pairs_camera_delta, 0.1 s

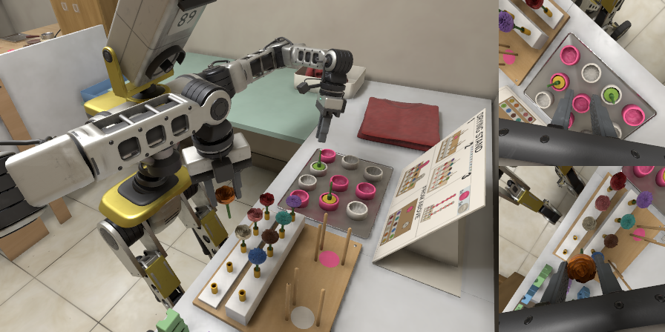R -47 57 640, 9 74 66, 94 -29 19, 39. L 207 -86 946, -13 91 39, 2 -40 92, 26. Base. Camera 1489, -4 -80 -60

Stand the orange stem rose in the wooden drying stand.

R: position x=-7 y=+31 z=+22 rotation rx=-4.4 ry=-1.7 rz=+2.6 grip=-6 | L: position x=+9 y=-8 z=+29 rotation rx=+6.8 ry=+2.6 rz=-4.0 | base forward=+0 left=+0 turn_left=+0.0
